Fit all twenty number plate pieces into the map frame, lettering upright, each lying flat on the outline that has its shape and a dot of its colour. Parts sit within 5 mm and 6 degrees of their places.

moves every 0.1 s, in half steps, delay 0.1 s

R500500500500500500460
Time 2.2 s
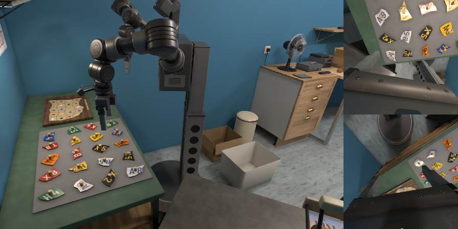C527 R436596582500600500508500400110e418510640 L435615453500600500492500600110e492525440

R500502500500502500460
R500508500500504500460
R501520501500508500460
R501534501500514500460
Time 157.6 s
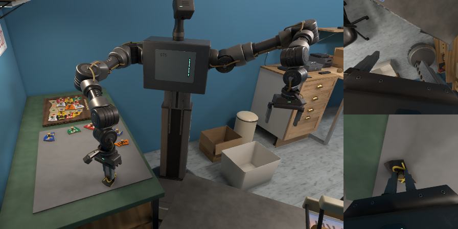C527 R439672432500600500414500551015e411576479 L626615465500600500401500515110e652525517

hold
R500502500499500499495
hold
hold
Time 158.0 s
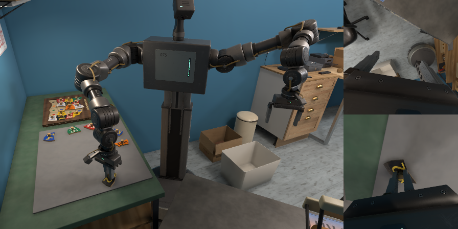C527 R439672432500600500414500551015e411576479 L626615465500600500401500515110e652525517

hold
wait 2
R500488500
R500472503
R497454506500502500500e486462503
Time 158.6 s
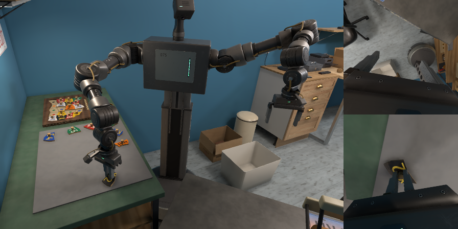C527 R439671432500600499414500551015e410576479 L626615465500600500401500515110e652525517

R493446513501506501500
R485450524500512500500
R479464538501518499500
R464480560501528499500e435480532 Le501500501
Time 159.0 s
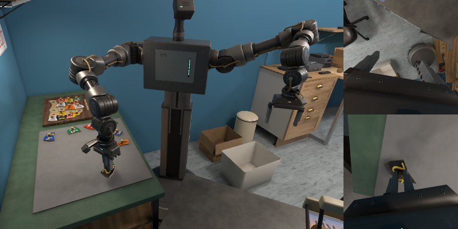C527 R436661437500600499418500557015e403568482 L626615465500600500401500515110e652525517

R456488577501536499500e424478540 Le501500501
R446496595500544500500e411488553 Le501500501
R442498608501550501500e406500565 Le501500501
R436500614503554500500e406506573
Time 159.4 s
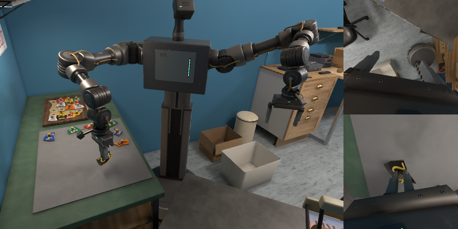C527 R426659455500600499438500578015e386565492 L626615465500600500401500515110e652525517

R435500615501556499500e409506582 Le500500500
R436500614501554499500e415504587
R439500611501552501500
R443500604501550501500
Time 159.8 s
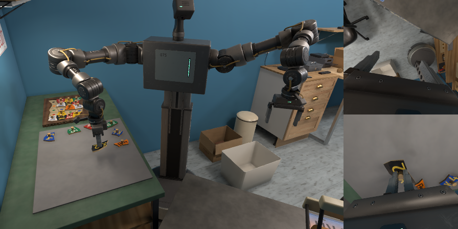C527 R415659475500600499467501594015e372566505 L626615465500600500401500515110e652525517

R450502591500544500500
R461500571501534499500
R471500553503524500500
R482500533503516500500
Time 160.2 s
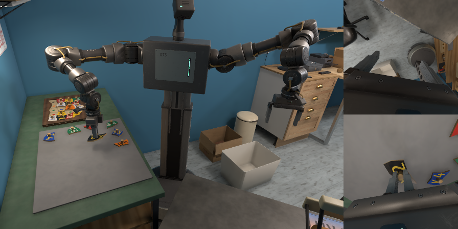C527 R406659492500600499495501600015e361568522 L626615466500600500401500515110e652525517

R490500516500508500500
R496500507
hold
hold
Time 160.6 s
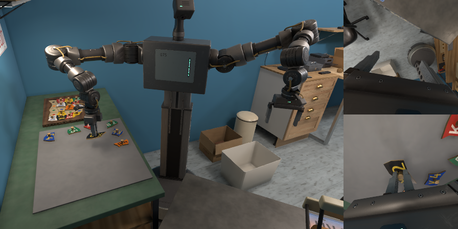C527 R404659495500600500500500600015e358568527 L626615465500600500401500515110e652525517

hold
B500500503
B500500512
B500500526
L503500503 B500500540
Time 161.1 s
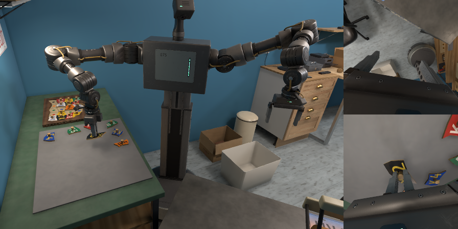C527 R405659494500600500499500600015e359568525 L627615467500600500401500514110e653525519

R504498499 B500500552
B500500562
B500500570
L501500501 B500500575
